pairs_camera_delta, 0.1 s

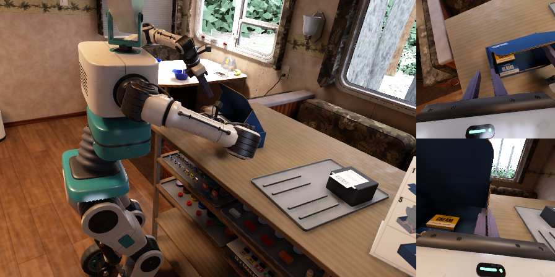R 180 -44 1284, 81 2 59, 52 44 -73, 2. L 2 -211 1402, 38 67 64, 41 50 -76, 30. Base. Camera 628, 11 -89 -45

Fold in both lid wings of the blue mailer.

R: position x=+0 y=+1 z=+0 rotation rx=-0.1 ry=-0.1 rz=+0.3 grip=+1 | L: position x=+4 y=-29 z=+7 rotation rx=+1.5 ry=+5.7 rz=+6.5 | base forward=+0 left=+0 turn_left=+0.0
